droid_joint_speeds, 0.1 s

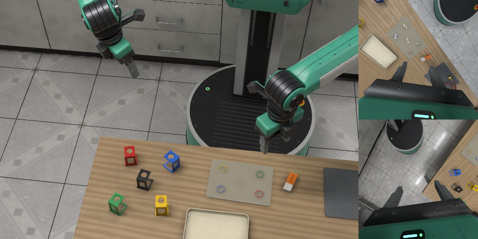R joints 127 54 -120 93 -56 93 -105, 565 -343 248, -17 16 -97, 66 75 1, 87. L joints 111 15 -112 64 -65 86 -93, 720 93 202, -1 1 -100, -68 73 1, 60. Torso joints 594. Camera 1573 43 1382, -59 -14 -79, -20 98 -2

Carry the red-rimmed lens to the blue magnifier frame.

[-0.16, -0.02, -0.03, -0.02, 0.38, -0.49, 1.19, 0.25, -0.29, -0.26, -0.27, -0.32, -0.02, -0.32, 1.32, 0.57, 0.003]
